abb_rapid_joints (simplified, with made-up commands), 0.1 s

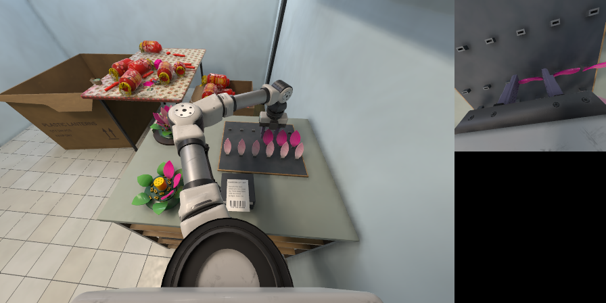R joints -24 95 92 88 85 88 121, 771 -196 60, 0 -1 -100, -9 -100 1, 47. Torso joints 581. Base. Head 0 50. Camera 247 0 568, 64 0 -77, 0 -100 0
MoveAbsJ [-24.0,95.2,92.1,88.4,84.7,87.7,120.9], v10, fine, tool0;
g_MoveTo 46.8;
Set_torso [581.1];
Set_base [0.0,0.0,0.0];
Set_head [0.0,50.1];

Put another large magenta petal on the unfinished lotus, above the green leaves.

MoveAbsJ [-24.0,95.7,91.7,88.3,84.2,88.2,121.0], v20, fine, tool0;
g_MoveTo 40.9;
Set_base [0.0,0.1,0.0];
